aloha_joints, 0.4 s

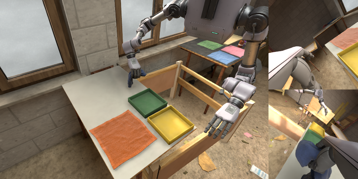R joints -24 58 126 77 -59 -47, 322 -324 117, 0 1 -100, 36 93 1, 14, tips 16 33 124, 22 63 126, 5 62 126, -12 57 122, -30 58 109. L joints -12 11 126 12 -58 0, 459 286 159, 31 -5 -95, -94 12 -31, 96, tips 15 12 123, 26 -105 124, 5 -106 125, -16 -106 122, -40 -102 103. Torso joints 469. Base. Camera 1042 312 759, -57 -53 -63, -67 74 0
[-0.205, 0.194, 2.199, 0.217, -1.017, 0.001, 1.00, 0.015, 0.012, 0.123, 0.026, -0.105, 0.124, 0.005, -0.106, 0.125, -0.016, -0.106, 0.122, -0.040, -0.102, 0.103, -0.422, 1.011, 2.200, 1.350, -1.036, -0.819, 0.15, 0.016, 0.033, 0.124, 0.022, 0.063, 0.126, 0.005, 0.062, 0.126, -0.012, 0.057, 0.122, -0.030, 0.058, 0.109, 0.469, 0.000, 0.000, 0.000]

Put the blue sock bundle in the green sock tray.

[-0.197, 0.184, 2.194, 0.214, -1.020, -0.006, 1.00, 0.015, 0.012, 0.123, 0.026, -0.105, 0.124, 0.005, -0.106, 0.125, -0.016, -0.106, 0.122, -0.040, -0.102, 0.103, -0.416, 1.014, 2.195, 1.354, -1.036, -0.822, 0.13, 0.015, 0.034, 0.124, 0.022, 0.063, 0.126, 0.005, 0.062, 0.126, -0.012, 0.057, 0.121, -0.031, 0.058, 0.109, 0.469, -0.056, 0.040, 0.056]
